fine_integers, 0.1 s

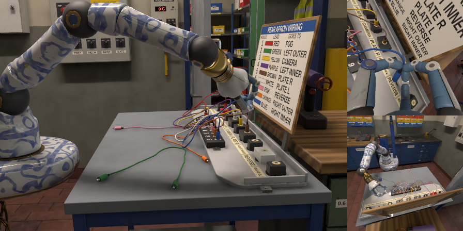R 769 -35 1024, 62 51 -60, 65 -76 3, 4, tips 0 -15 131, 2 2 131, -10 7 131. Base. Camera 512 -970 1203, 3 97 -22, 100 -4 -3
76939,-3494,102360,-24108,-9154,-12225,382,0,-1475,13146,193,171,13141,-1046,665,13105,0,0,0

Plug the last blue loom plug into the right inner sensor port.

81026,-151,100417,-23608,-8476,-12999,3,0,-1327,13074,93,49,13029,-965,555,13047,-3,14,1
